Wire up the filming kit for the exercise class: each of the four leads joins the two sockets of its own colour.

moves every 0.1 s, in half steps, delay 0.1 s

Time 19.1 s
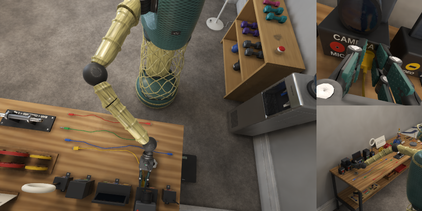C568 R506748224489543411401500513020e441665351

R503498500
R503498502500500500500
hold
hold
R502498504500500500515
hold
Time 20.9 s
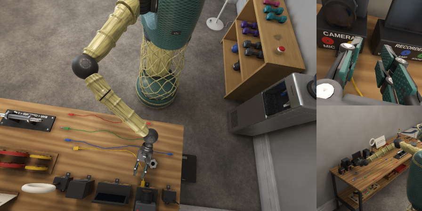C568 R496736239474555421405500532035e429654355

R415486534518534493504
R411490533516536492500
R408492534515536494506
R406494533512536494500e467500521
R403496533508538496503
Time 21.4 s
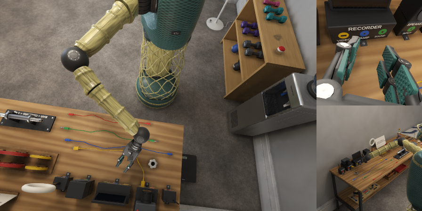C568 R472734248455567440420500560042e419650361

R401500533505538496500
R401502533503538500503
R402504532498538503500
R402506532496538505500
R403506530496538509500
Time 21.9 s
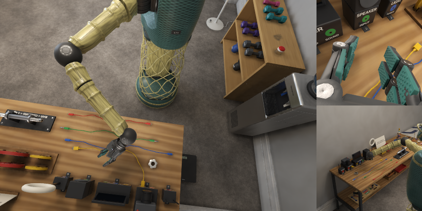C568 R445734257438567460446501584049e411651367

R406506530495536514500
R411508529494534515500e492518507
R414510529495534516503
R415514527494534518500
R419518525495532521500
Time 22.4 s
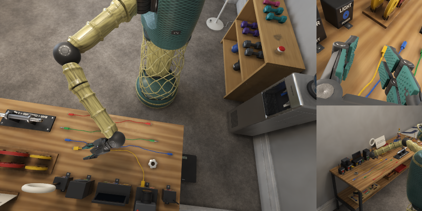C568 R419737265419556480476500597052e409655369

R425524524497530520500
R432528522499528519500
R449532515499520514500
R467530508500512510500
R485516504
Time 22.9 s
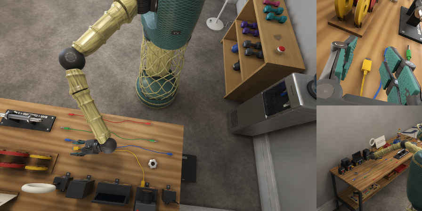C568 R403745270410543498498500600052e413661367

R497504500499500502500
hold
R502498501
R500502500500500500480
R494514505
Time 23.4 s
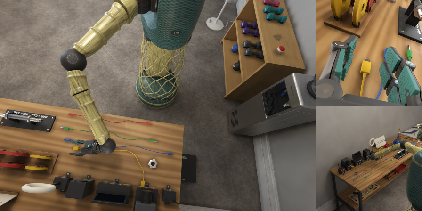C568 R402746270409542498498500600047e413662367

R488528509
R487536508
R494538505
R498528503
R502518501
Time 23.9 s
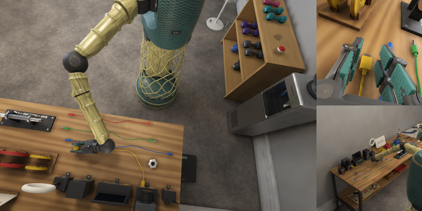C568 R400755271409542498498500600032e414666367

R502510501
R502506501
R500502500
hold
R502500501500500500475
hold
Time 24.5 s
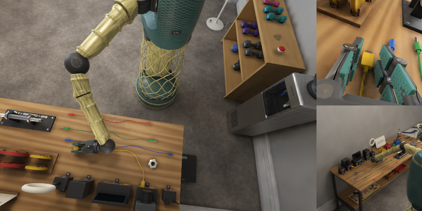C568 R400757271409542498498500600031e415667366

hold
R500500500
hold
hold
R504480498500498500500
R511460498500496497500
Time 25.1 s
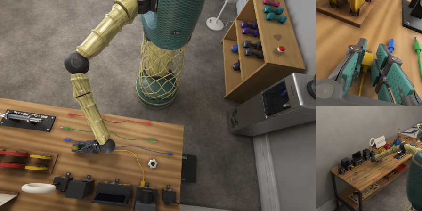C568 R400756272409542498498500600020e414666367

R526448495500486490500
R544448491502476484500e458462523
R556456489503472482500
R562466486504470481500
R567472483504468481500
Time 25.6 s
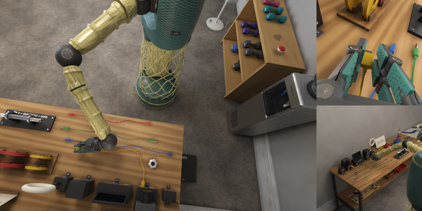C568 R410744269417553482479500598021e405657372

R571480485506468482500
R574484485506466485500
R576486484507464488500
R579488481506464489500
R580492482504464491500
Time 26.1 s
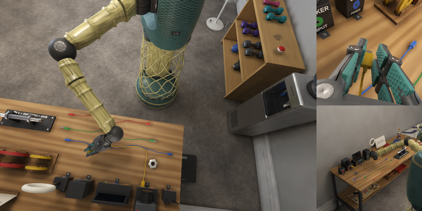C568 R430740264435566462449500586020e403651374

R583496482504462495500e505502496
R585498483500462500500
R583502482496462502500
R583504482495462504500
R579502481491464506500
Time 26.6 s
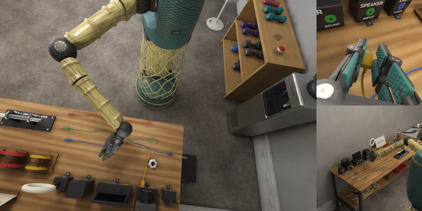C568 R453739259453567442422500563020e405651371

R577506483488464506500
R576510482485464506500
R573512479484466508500
R567516477482468507500
R565520473481468506500
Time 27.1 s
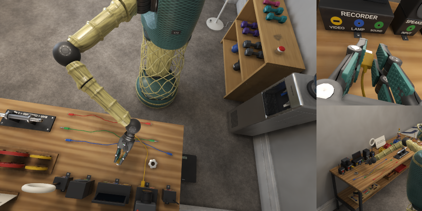C568 R473742254471556422406499534020e411654367

R553524465479470505500
R541526455480472503500
R523522455487480500500
R507512460493492500500
R498502476497498500500
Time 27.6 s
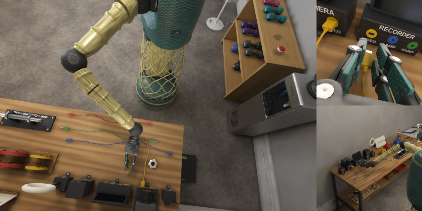C568 R484748243489543410401500512020e416661364

R499500492
hold
hold
hold
hold
R497498490
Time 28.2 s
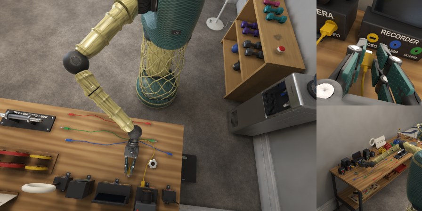C568 R484748241489542410401500512020e417661364

R493498480500498500500
R491498471503498500500
R494500468503498500500
R496498472
R498498476
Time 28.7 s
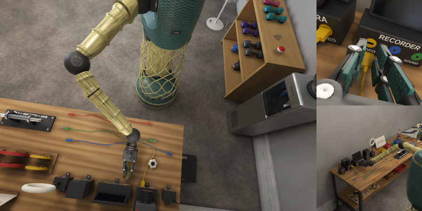C568 R482748234491544410401500510020e420661362

R499498482
R499498484
R500498490
R500498493
R500500493
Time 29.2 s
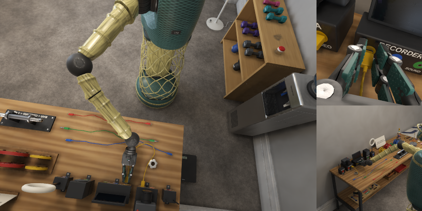C568 R482748230491544410401500510020e422661360

R499500492
hold
hold
R500500490500500500500
R499500484
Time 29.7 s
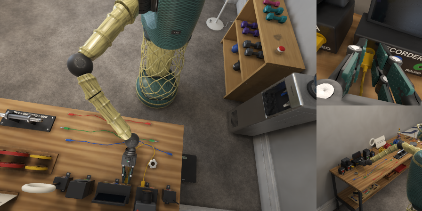C568 R482748229491544411401500510020e423661360

R500500480
R498500476
R498500476
R497500473
hold
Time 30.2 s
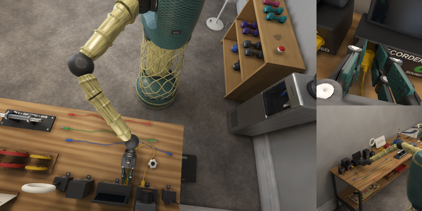C568 R481748227491546412401500510020e424660359

hold
R498498486
R500498497
R500496500
R501496498
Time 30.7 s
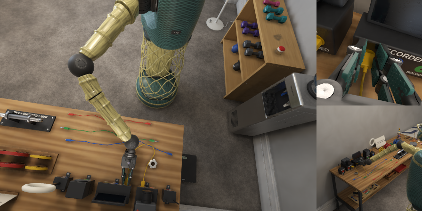C568 R481748227491545411401500510020e424661359

hold
hold
R503498500
R503498502500500500500
hold
hold
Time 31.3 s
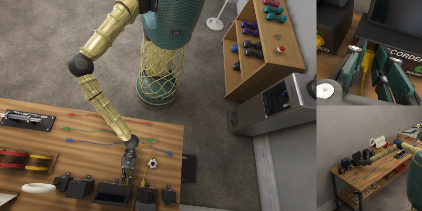C568 R481748227491545411401500511020e424661359

R502498504500500500515
hold
hold
hold
hold
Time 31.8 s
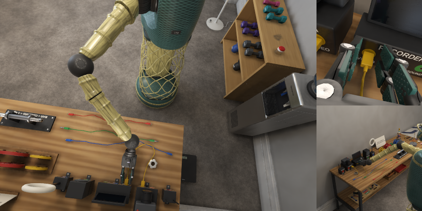C568 R482748227491545411401500511035e424661359

hold
R503484517
R505470534500496500500
R512460544507488500500
R518460546516480499500
R527464540518472499500
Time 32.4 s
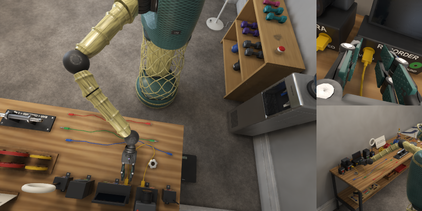C568 R483742235496548412400500505035e416652363

R533470537519470501503
R539476534518468503500
R548480533518468503500
R553486532518468503500
R556488532516466505504
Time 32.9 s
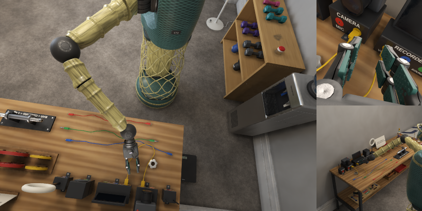C568 R494735245518561423403500476038e415636364

R557492530512464504500
R560492530509464504503
R561496532506464502500
R562498531503464500503
R562502531500464500500
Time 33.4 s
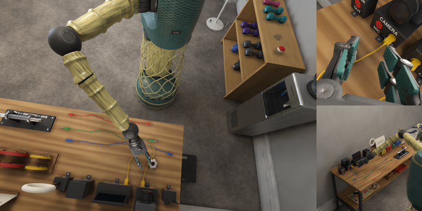C568 R510734253540568438416500446048e424621359

R560502530497466498500
R560504530495466494500
R559508528492466491500
R555510526491466488500
R553512526491468486503
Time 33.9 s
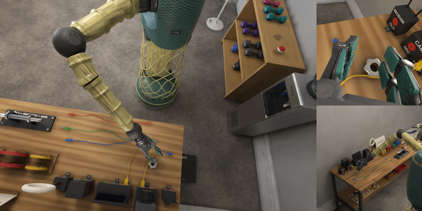C568 R526735261561563451438500422049e427625357

R552514524489470484500
R550518520490470483500
R549522518491470481500
R545528516493472482500
R536534509494478485500
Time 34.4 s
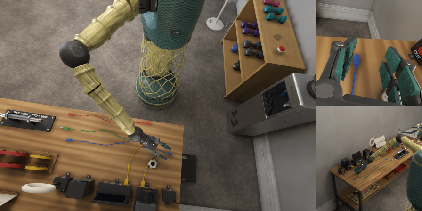C568 R540740267581548467462500407052e428642355

R526532505496486489500
R514520501
R504506501
hold
hold
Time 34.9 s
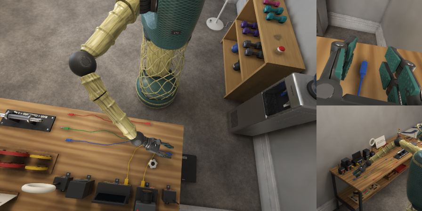C568 R544746267587542473471500404052e431649354

R508516496500500500473
R513534492
R512542494
R507540498500500500500
R503530502
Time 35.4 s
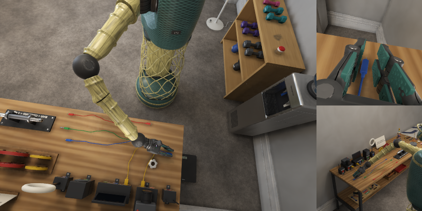C568 R547752266587542474471500404025e435655353

R500520500
R500512500
R502508501
hold
R500502500500500500482
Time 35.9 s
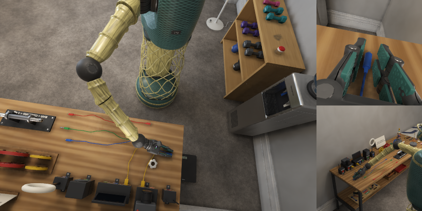C568 R547757266587542474471500404024e436658353

hold
hold
hold
hold
hold
R498482499500502503500
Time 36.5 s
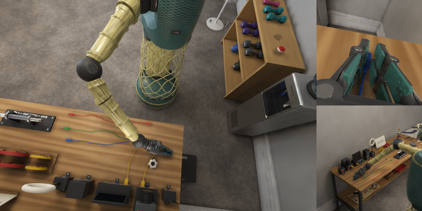C568 R547757266587542474471500404013e436658353

R492462497500504503500
R478450496503514510500
R462450494506522515500
R453456493507528518500
R446466490509530519500
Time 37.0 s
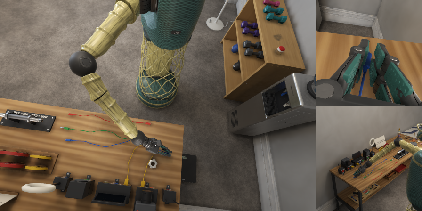C568 R540746265579549465459500409013e428643355

R443474490510530517500
R437480491511532516500
R434484491510534513500
R433486490509534512500
R430490488508534509500
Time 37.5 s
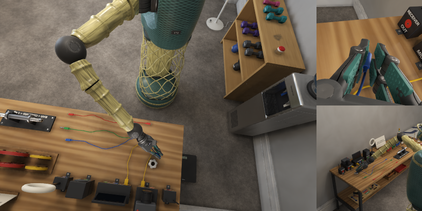C568 R523741262558563448433501426013e422630359

R428492486505536506500
R428494486502536504500
R427498488500536500500
R427500488497536498500
R427504488494536498500
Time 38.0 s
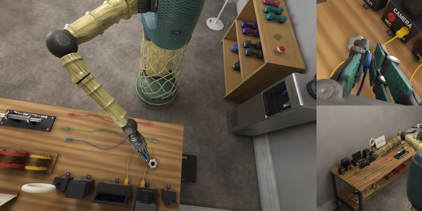C568 R503739259536567435412500452013e409637368

R428506486490536497500
R431508486486534495500
R434510486484534495500
R437514484482532497500
R441516482480532497500
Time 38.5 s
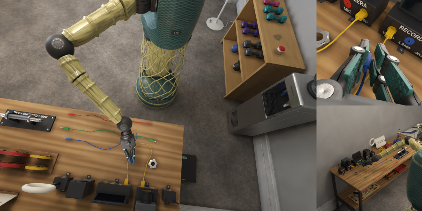C568 R483742255514559420401500483013e400654377

R447520478478532499500
R454524468480530500500
R464526461480526500500
R479520457486516502500
R491512461493508502500
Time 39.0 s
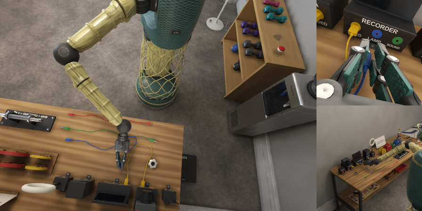C568 R470748247492544410400501510013e404667376

R501504478
hold
hold
R502498501
hold
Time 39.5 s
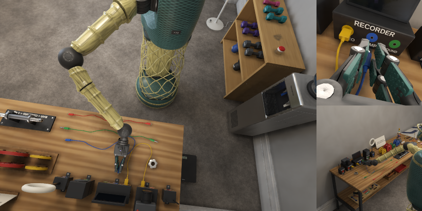C568 R469748243489542410401500512013e406667374

R499500494
R497498483
R496498475503498500500
R495498469
R495498469503498500500
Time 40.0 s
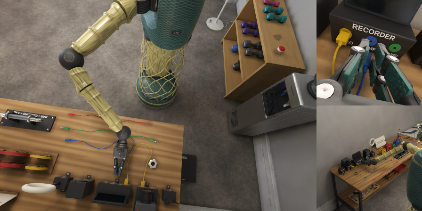C568 R468748237490543410401500511013e408667372

R495498474
R498498479
R501498486
R500498487
R499500492
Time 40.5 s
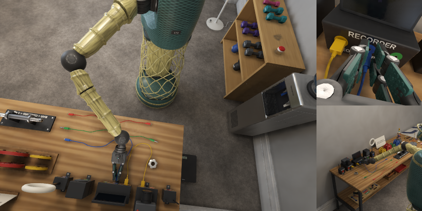C568 R467748232491544411401500510013e411667369

R500500493
R499498492
R500498490
R500498487
R500498483
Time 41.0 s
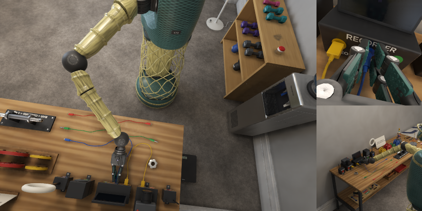C568 R467749230491544411401500511013e412667368

R500498480
R498498479
R498496476
R497496473
hold
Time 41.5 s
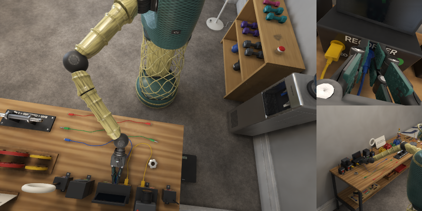C568 R466749228491546412401500510013e414666367

R499496482
R501496496
R502496501
hold
hold
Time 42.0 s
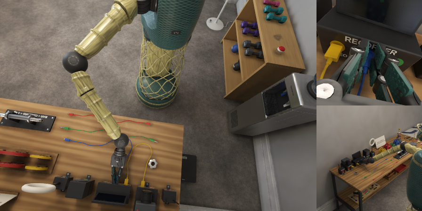C568 R466749228491544411401500511013e413667368

R504498501
R503498502500500500500
hold
hold
R503498502500500500515
hold
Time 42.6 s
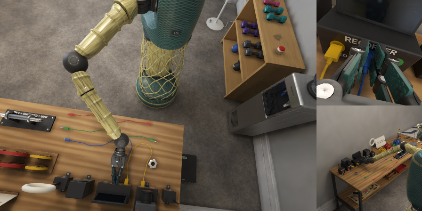C568 R466749228490544411401500511013e413667367

hold
R499500502
hold
hold
hold
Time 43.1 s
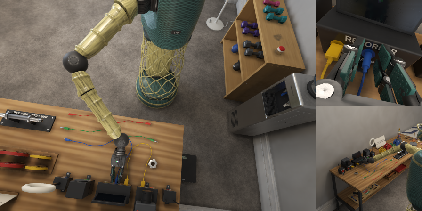C568 R466749229490544411401500511028e413667368

R503484517
R502468534503502500500
R494458545508512499500
R485458551514522498500
R475462547517528497500
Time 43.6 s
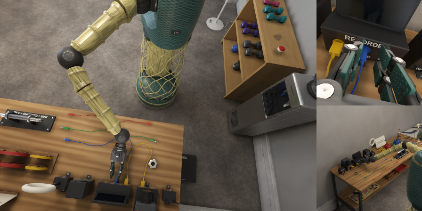C568 R465741238484549415402500519028e407660371

R462472541518530496500
R454480538519532494500
R448484536518532493504
R444488536516532492500
R442488534515534494505
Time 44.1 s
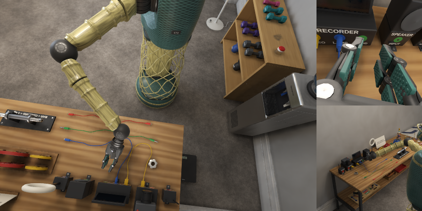C568 R452736248465563431411501546032e403653374

R442490534512536494500
R439494535512536494503
R435496534509536494500
R435496534506536495503
R435498534504536498500e489508512
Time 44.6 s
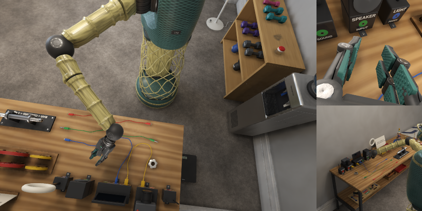C568 R435734258449571451431501572043e399651377

R433500533502538501504
R433502533499538502500
R436502532498536503503
R438502534497536508500
R439504532497534510500
